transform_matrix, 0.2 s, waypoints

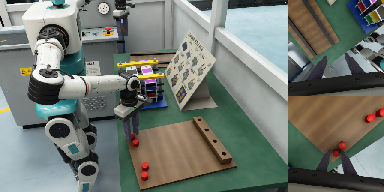R 308 -403 853, 0 0 -100, -75 -66 0, 38. L 380 320 1037, 0 0 -100, -56 -83 0, 68. Base. Camera 232 -1161 1539, 15 83 -55, 98 -20 -4
right matrix: 0.659 -0.752 -0.004 0.308 -0.752 -0.659 0.002 -0.403 -0.004 0.002 -1.000 0.853; gripper: 0.038
left matrix: 0.827 -0.562 -0.003 0.380 -0.562 -0.827 0.004 0.320 -0.005 -0.001 -1.000 1.037; gripper: 0.068
base: 0.000 0.000 0.000

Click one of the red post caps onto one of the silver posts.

right matrix: 0.659 -0.752 -0.002 0.308 -0.752 -0.659 0.002 -0.403 -0.003 0.000 -1.000 0.845
